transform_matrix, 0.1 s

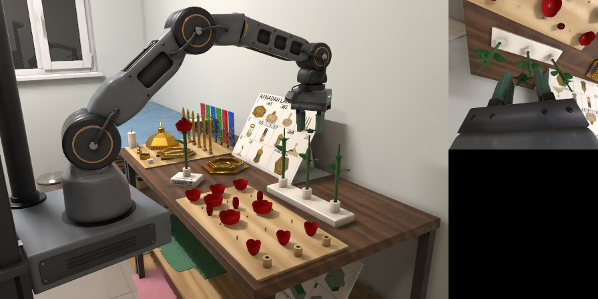R 609 -134 251, 0 0 -100, -36 93 0, 39. Base. Camera -167 -760 476, 58 76 -28, 79 -61 -2
matrix: -0.932 -0.363 0.002 0.609 -0.363 0.932 -0.002 -0.134 -0.001 -0.003 -1.000 0.251; gripper: 0.039
base: 0.000 0.000 0.000

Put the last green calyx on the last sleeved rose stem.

matrix: -0.925 -0.380 0.003 0.631 -0.380 0.925 -0.004 -0.113 -0.001 -0.004 -1.000 0.249; gripper: 0.036
